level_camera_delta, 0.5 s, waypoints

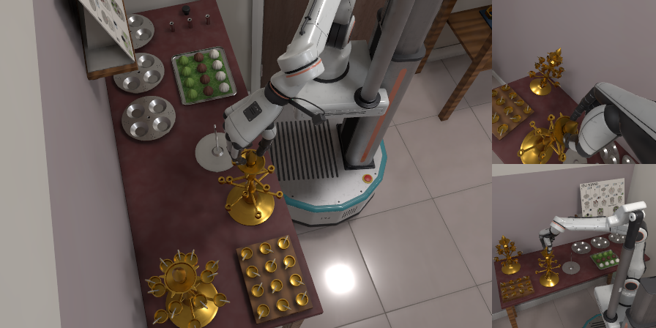R 10 1049 586, 0 100 -1, -89 0 -46, 17, tips 21 38 176, 22 89 178, 10 63 99, -14 59 87, -31 57 79. Base. Camera 1358, 0 88 47, 100 0 0

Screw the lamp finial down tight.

R500500500500500500487t480510500i520491500m500500500r500500500l501501500
